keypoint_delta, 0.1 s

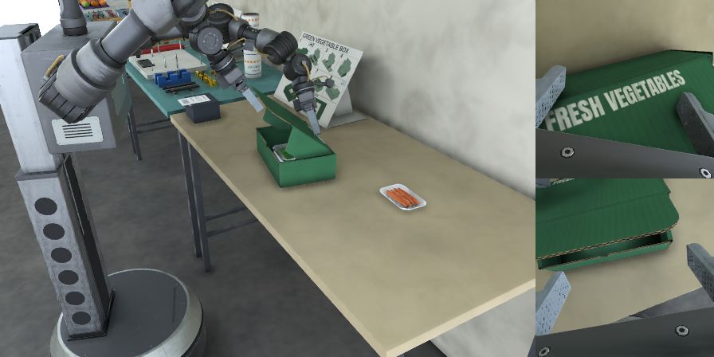R -57 443 1238, 53 83 15, 27 0 -96, 110. L 137 595 1356, 28 86 -44, -13 -42 -90, 105. Base. Camera 1517, -2 49 87, 100 3 0

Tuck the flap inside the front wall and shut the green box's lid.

R505476541488509497488508497 L500500499499503504499498496 B500500500
